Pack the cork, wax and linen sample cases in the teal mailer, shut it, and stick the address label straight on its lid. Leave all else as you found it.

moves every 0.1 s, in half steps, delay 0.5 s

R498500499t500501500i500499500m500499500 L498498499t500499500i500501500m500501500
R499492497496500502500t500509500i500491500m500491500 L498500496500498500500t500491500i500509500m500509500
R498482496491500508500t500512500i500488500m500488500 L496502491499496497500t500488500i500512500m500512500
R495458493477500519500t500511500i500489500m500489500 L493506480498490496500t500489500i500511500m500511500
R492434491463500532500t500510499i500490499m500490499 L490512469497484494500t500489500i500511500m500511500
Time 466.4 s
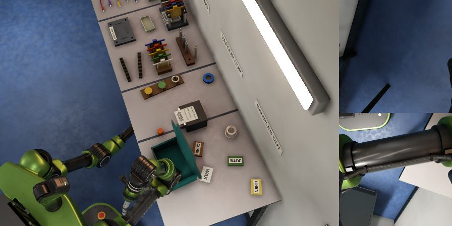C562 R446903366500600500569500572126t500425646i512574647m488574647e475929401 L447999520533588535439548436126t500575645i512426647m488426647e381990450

R489408487451502541500t500508500i500494500m500494500 L486514460496478491500t500492500i500506500m500506500
R489390487443502546500t500509501i500494501m500494501 L482518455494474490500t500491501i500507501m500507501
R490378485440502548500t500503500i500497500m500497500 L478516450493474489500t500498500i500502500m500502500
R494372487437502549500t500507500i500495500m500495500 L477516448492474491500t500497500i500504500m500504500
R496364491436502551500t500519499i500485500m500485500 L475514444492474491500t500496500i500503500m500503500
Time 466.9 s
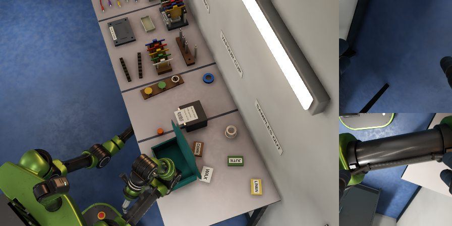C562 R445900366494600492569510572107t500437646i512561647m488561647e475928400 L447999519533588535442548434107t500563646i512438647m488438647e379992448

R501358494434502550500t500502500i500498500m500498500 L476512442492476491500t500481499i500514500m500514500
R507352500435502548500t500495499i500502499m500502499 L474510441489476491500t500497500i500503500m500503500
R513348505435500548500i500506499m500506499 L472508440489476491500t500487499i500511500m500511500
R520346514435500548500 L471504439489476491500t500510499i500494499m500494499
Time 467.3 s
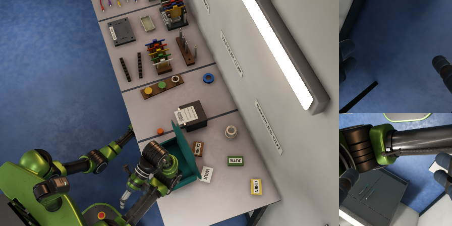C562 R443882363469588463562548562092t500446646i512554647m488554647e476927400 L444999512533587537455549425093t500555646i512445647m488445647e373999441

R527344520434498550500t500498500 L468504435488476493500
R537346528433496549500 L466500434488476493500
R546346536433494549500 L466500434488478493500
R556350544433494549500 L465498433488478493500
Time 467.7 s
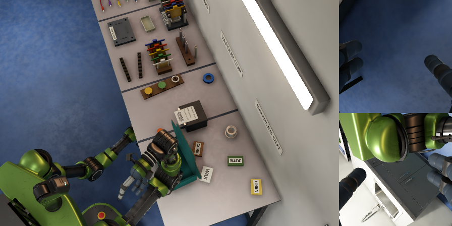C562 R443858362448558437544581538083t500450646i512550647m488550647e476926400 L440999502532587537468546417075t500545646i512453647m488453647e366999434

R563356550434492550500 L464496431487478495500
R573364558434492550500 L462492430487478495500
R582372566436488551500 L460490429484480495500
R589384574436488551500 L459488428484480495500
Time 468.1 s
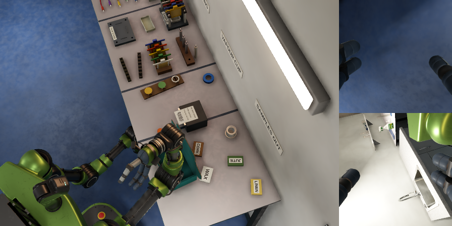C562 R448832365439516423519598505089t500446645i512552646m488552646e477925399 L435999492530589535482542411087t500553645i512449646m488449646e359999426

R597396579437486553500 L459486428484482495500
R603412585438484554500 L458484425484482495500
R610426589440484555500 L458480425483482497500
R616444595442482556500 L456478424483482497500
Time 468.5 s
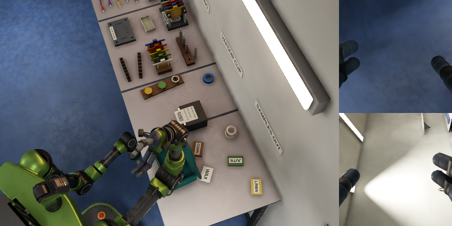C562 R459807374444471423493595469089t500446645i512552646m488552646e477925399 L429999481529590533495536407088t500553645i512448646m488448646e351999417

R621460595443482559500 L455476423483482497500
R623480594446480561500 L455474423483484497500
R621496591448482562500 L455472423482484499500
R603508578457484554500 L461474436485488498500
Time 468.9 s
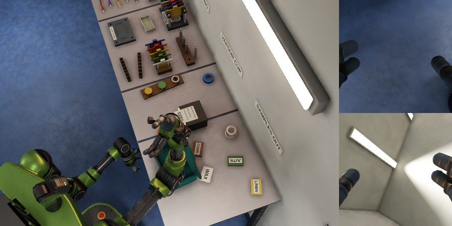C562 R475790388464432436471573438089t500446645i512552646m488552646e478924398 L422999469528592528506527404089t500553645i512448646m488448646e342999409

R577512558467488541500 L471480451488490500500
R547510534481492526500 L483488469
R522506515 L490494485
R507502504496498507500
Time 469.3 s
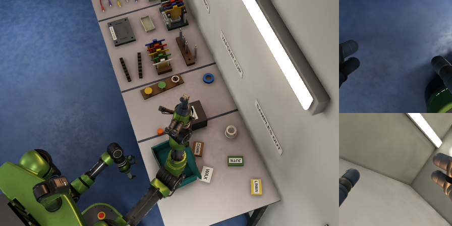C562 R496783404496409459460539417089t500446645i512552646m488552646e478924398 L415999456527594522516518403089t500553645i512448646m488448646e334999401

L498498499
hold
hold
hold
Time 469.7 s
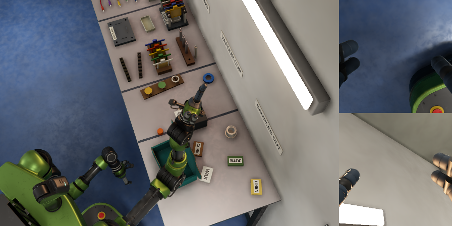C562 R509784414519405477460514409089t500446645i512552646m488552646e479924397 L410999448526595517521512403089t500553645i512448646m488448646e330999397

hold
R496498495
R494496494
hold
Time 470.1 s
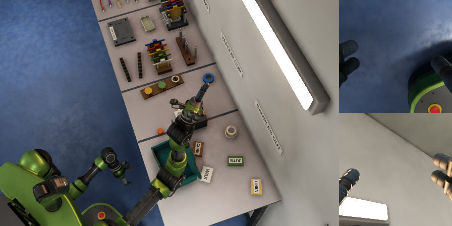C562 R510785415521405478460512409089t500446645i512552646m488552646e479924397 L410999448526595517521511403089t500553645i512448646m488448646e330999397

hold
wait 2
L498498499
R498494499 L498494499
R498486499e500488500 L498486499e502486501
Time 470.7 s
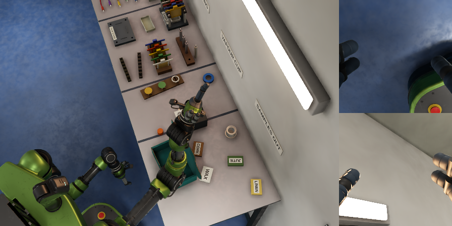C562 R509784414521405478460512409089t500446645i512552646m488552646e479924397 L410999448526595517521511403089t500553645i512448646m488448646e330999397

R497476498e500478500 L501476498e502476501
R498466496e500470500 L501468498e502466501
R498460496e501464498 L501460498e502460501
R499452497e501456498 L498454499e502454501
R498444499e500448500 L498444499e502448501
R497438498e500440500 L498438499e503446502
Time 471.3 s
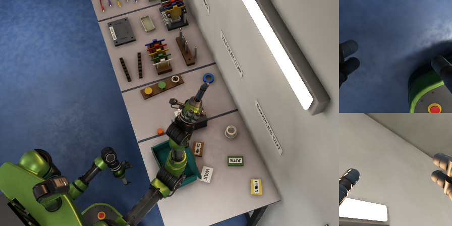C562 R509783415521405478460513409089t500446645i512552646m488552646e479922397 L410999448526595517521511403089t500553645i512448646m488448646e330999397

R497436498e500438500 L498436499e503446502
R498438496e500440500 L500438500e503446502
R499438497e500442500 L500440500e503446502
R499442497e500444500 L500442500e503446502
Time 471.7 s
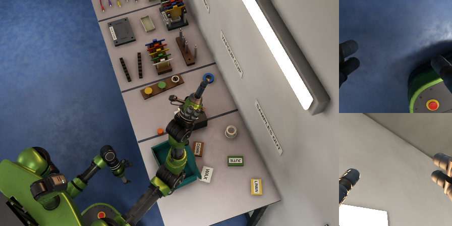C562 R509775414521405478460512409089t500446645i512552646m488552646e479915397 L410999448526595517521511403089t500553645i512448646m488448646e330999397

R497442498e500446500 L498442499e502446501
R497448498e500450500 L498446499e502446501
R497446498e500448500 L498446499e502446501
R497444498e500448500 L498446499e502446501
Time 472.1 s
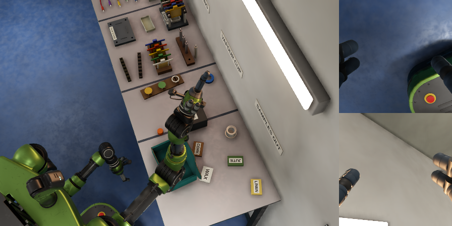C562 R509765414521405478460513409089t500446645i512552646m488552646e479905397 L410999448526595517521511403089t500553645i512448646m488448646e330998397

R498444496e500446500 L500446500e502446501
R498446496e500448500 L500446500e502446501
R499444497e500448500 L500444500e502446501
R498444499e500448500 L498444499e502446501
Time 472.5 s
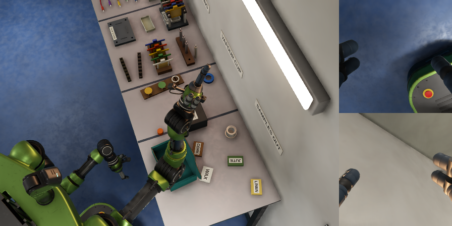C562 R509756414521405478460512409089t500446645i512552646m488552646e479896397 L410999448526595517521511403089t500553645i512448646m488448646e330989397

R498444499e500446500 L498444499e502446501
R497446498e500448500 L499446497e502446501
R497448498e500450500 L499448497e502446501
R498448496e500450500 L499448497e502446501
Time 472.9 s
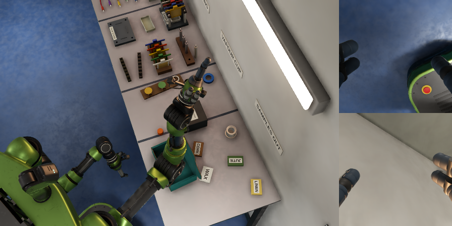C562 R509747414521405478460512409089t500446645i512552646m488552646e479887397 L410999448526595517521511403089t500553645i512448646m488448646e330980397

R498444496e500446500 L498444499e503446502
R498442496e500444500 L500442500e503446502
R497442498e500444500 L500442500e503446502
R497444498e500448500 L500446500e503446502
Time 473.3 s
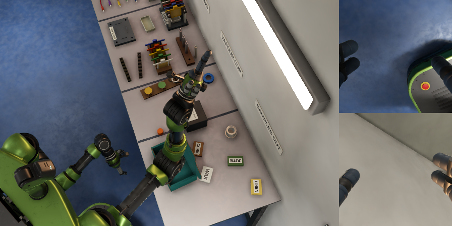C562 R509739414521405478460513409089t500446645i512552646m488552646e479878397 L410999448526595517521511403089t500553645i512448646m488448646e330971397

R497446498e500448500 L498448499e502446501
R498444496e500446500 L498444499e502446501
R499446497e501448498 L498444499e502446501
R498446496e501448498 L498446499e502446501
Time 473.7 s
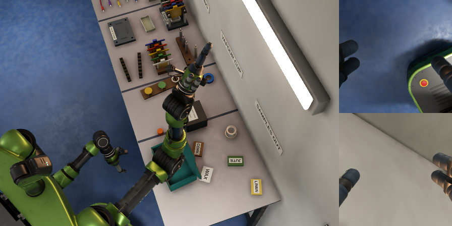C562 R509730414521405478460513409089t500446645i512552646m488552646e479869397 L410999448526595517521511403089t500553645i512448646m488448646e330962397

R497446498e500448500 L498446499e502446501
R497444498e500446500 L498444499e503446502
R497444498e500448500 L498446499e503446502
R498446496e500448500 L500446500e503446502
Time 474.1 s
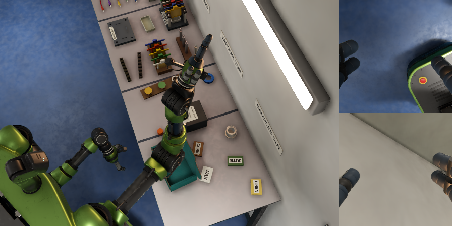C562 R509721414521405478460513409089t500446645i512552646m488552646e479860397 L410994448526595517521511403089t500553645i512448646m488448646e330953397

R498444496e501446498 L501444498e503446502
R499444497e500446500 L501444498e503446502
R498442499e500444500 L499444497e502446501
R497444498e500446500 L498446499e502446501
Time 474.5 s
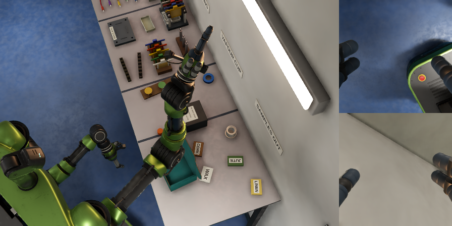C562 R509712414521405478460512409089t500446645i512552646m488552646e479851397 L410985448526595517521511403089t500553645i512448646m488448646e330944397

R497444498e500446500 L498444499e502446501
R497444498e500448500 L498444499e502446501
R498446496e500448500 L498444499e502446501
R498446496e500448500 L498446499e502446501
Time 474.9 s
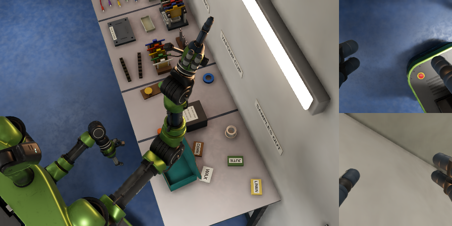C562 R509703414521405478460513409089t500446645i512552646m488552646e479842397 L410976448526595517521511403089t500553645i512448646m488448646e330936397

R498450496e500452500 L498450499e502446501
R498454496e500458500 L498456499e502446501
R497464498e500466500 L498464499e502452501
R497472498 L498472499e502464501
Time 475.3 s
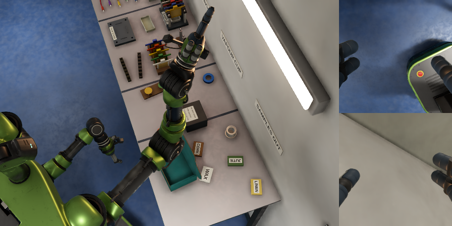C562 R509694415521405478460513409089t500446645i512552646m488552646e479834397 L410967448526595517521511403089t500553645i512448646m488448646e330927397

R497482498 L499482497e502478501
hold
hold
L498496499
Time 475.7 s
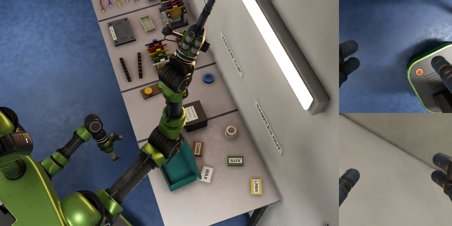C562 R509687414521405478460512409089t500446645i512552646m488552646e479826397 L410960448526595517521511403089t500553645i512448646m488448646e330918397

R498496496
hold
hold
hold
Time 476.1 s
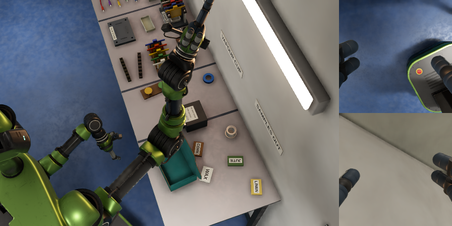C562 R509685415521405478460512409089t500446645i512552646m488552646e479824397 L410958448526595517521511403089t500553645i512448646m488448646e329915397

R497494498 L498494499
R497484498e500486500 L498484499e503488502
R497470498e500472500 L500470500e503472502
R498454496e501456498 L500454500e503456502
R498440496e501442498 L499440497e502448504
R498432496e501436498 L499434497e502446504
R498434496e500438500 L499436497e502446504
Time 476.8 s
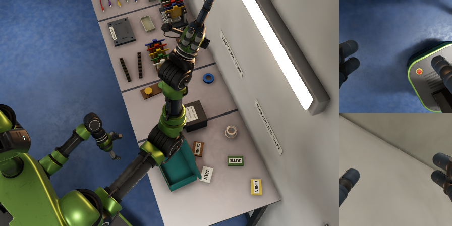C562 R509684415521405478460512409089t500446645i512552646m488552646e479823397 L410957448526595517521511403089t500553645i512448646m488448646e329915397

R497440498e500442500 L498440499e503446502
R497444498e500446500 L498444499e503446502
R497444498e500446500 L498444499e503446502
R498444496e500446500 L498444499e503446502
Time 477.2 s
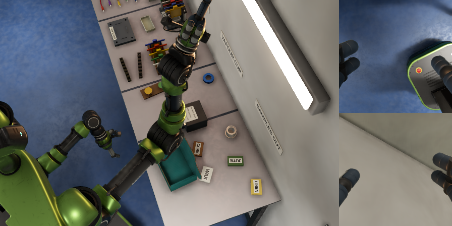C562 R509675414521405478460513409089t500446645i512552646m488552646e479815397 L410948448526595517521511403089t500553645i512448646m488448646e330907397

R498444496e500446500 L498444499e503446502
R498446496e500448500 L498446499e503446502
R498446496e500448500 L498446499e503446502
R497446498e500448500 L498446499e503446502
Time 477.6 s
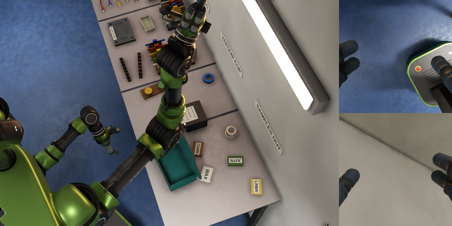C562 R509666415521405478460512409089t500446645i512552646m488552646e479805397 L410939448526595517521511403089t500553645i512448646m488448646e330898397

R497444498e500446500 L498446499e503446502
R497448498e500450500 L499448497e502446501
R498458496e500460500 L499458497e502446501
R498472496 L499472497e502460501
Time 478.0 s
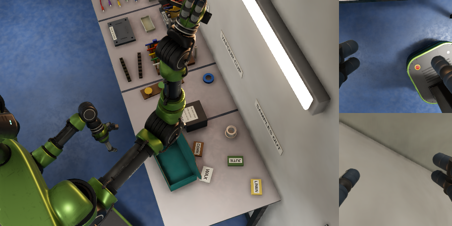C562 R509657414521405478460513409089t500446645i512552646m488552646e479796397 L410930448526595517521511403089t500553645i512448646m488448646e330889397

hold
hold
hold
R498500499
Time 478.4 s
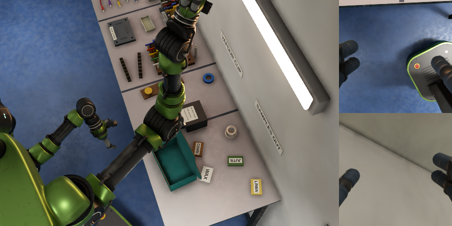C562 R509649415521405478460513409089t500446645i512552646m488552646e479788397 L410922448526595517521511403089t500553645i512448646m488448646e330881397

R505510499499498502500
R516528500499494506500
R537560503496488514500
R558590508496484523500
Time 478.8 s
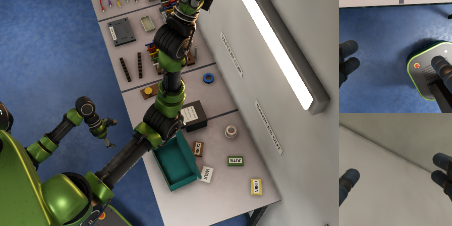C562 R510647414521405478460512409089t500446645i512552646m488552646e479787397 L410920448526595517521511403089t500553645i512448646m488448646e329878397

R577620510495480529500
R586638511493478535500
R588650507492476537500
R585654505493476540500
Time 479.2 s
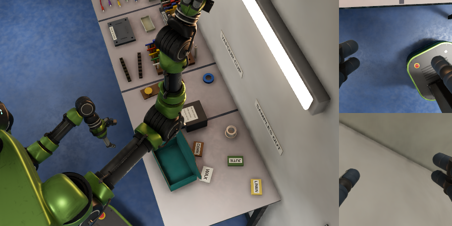C562 R512651415524405479463511408089t500446645i512552646m488552646e480790397 L410920448526595517521511403089t500553645i512448646m488448646e329878397

R580656502493478540500
R576658500494480543500
R574660499493482544500
R570662499495482545500
